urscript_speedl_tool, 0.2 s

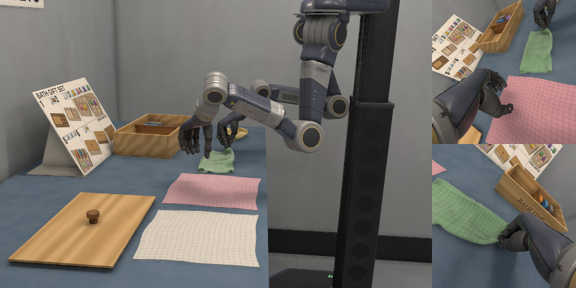R 51 434 1638, -1 100 -4, -99 -1 13, 0, tips 13 43 124, 21 48 125, 4 52 125, -12 47 121, -27 49 109. L -37 367 1300, 7 100 5, 57 0 -82, 44, tips 15 -18 125, 21 -76 125, 4 -76 126, -12 -77 122, -27 -79 109. Base. Camera 475, 0 26 97, 100 -2 0

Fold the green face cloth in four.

speedl(in_tool([0.027, 0.050, -0.006, 0.09, 0.02, -0.61]), a=5) # right
rq_move(255) # right
set_thumb([0.000, 0.000, 0.000]) # right
set_index([0.000, 0.000, 0.000]) # right
set_middle([0.000, 0.000, 0.000]) # right
set_ring([0.000, 0.000, 0.000]) # right
set_little([0.000, 0.000, 0.000]) # right
speedl(in_tool([0.000, 0.000, 0.000, 0.00, 0.00, 0.00]), a=5) # left
rq_move(138) # left
set_thumb([0.000, 0.000, 0.000]) # left
set_index([0.000, 0.000, 0.000]) # left
set_middle([0.000, 0.000, 0.000]) # left
set_ring([0.000, 0.000, 0.000]) # left
set_little([0.000, 0.000, 0.000]) # left
set_base([0.000, 0.000, 0.00])
